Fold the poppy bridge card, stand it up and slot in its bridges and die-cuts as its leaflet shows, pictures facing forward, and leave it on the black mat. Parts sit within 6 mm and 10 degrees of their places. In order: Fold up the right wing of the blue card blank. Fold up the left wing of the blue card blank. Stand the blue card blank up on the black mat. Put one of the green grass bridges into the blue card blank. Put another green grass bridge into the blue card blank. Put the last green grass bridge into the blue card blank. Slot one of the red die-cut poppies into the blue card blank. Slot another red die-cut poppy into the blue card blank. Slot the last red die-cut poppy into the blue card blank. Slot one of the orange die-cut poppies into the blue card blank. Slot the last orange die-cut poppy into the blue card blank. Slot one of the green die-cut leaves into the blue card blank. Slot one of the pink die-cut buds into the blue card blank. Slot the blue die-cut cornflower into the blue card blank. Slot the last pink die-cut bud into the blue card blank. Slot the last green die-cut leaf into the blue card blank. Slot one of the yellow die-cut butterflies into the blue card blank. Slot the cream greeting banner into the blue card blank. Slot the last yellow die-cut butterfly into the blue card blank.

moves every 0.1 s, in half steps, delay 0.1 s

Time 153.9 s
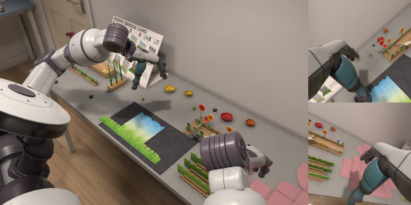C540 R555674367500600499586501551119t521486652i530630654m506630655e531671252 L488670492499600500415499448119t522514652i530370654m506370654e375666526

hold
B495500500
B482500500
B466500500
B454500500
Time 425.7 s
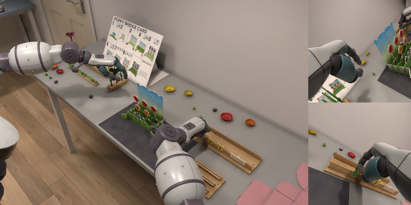C540 R541719453537589527572454552000t528577641i530590656m509555593e520688310 L447693532536593507408537484000t524440649i530404655m508446593e294654497

R500474497
R495472496
R473462492t501499500e506480499
R447452487501500498500t501497500e505478504
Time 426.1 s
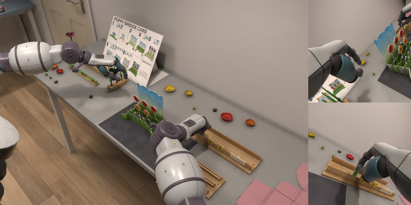C540 R541714452537589527572454552000t527577641i530590656m509555593e521686310 L448693532536593507408537484000t524440649i530404655m508446593e294654497

R421466495e501490516
R405488506501498498500t501498499e495504534
R400500513501498498500t501500499e492510544
R398504513501500498500t501502499e490514550
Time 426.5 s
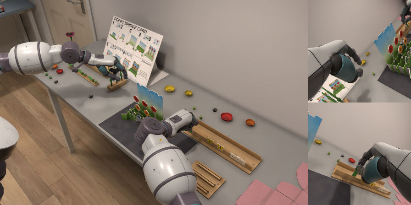C540 R525707452538588529571453552000t528574641i531589656m509555593e521684312 L447693532536593507408537484000t524440649i530404655m508446593e294654497

R398502513501500498500e486516555
R398500513501498496500e485514559
R399500511e483512562
R401502515500500497500e479514567
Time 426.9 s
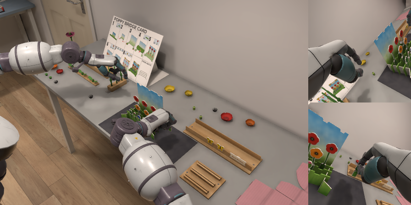C540 R503707455540587531569450552000t528575641i531589655m509555593e519687324 L448693532536593507408537484000t524440649i530404655m508446593e294654497

R408504526501500498500e475512574
R421510535501498498500e472512574
R455516549e473512562
R489518554e479506547
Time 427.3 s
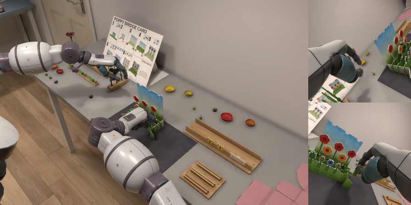C540 R484708460541586532568448552000t528575641i531589655m509555593e514690339 L447693532536593507408537484000t524440649i530404655m508446593e294654497

R502512537
R503504512500500500500
hold
hold
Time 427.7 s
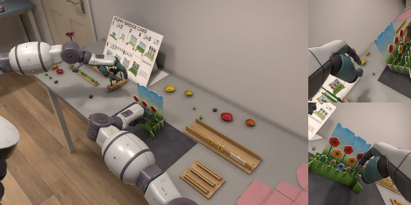C540 R482710468541586531568448552000t528575641i531589655m509555593e511691345 L448693532536593507408537484000t524440649i530404655m508446593e294655497

hold
hold
R500500500504506508500
R498498499508512516500
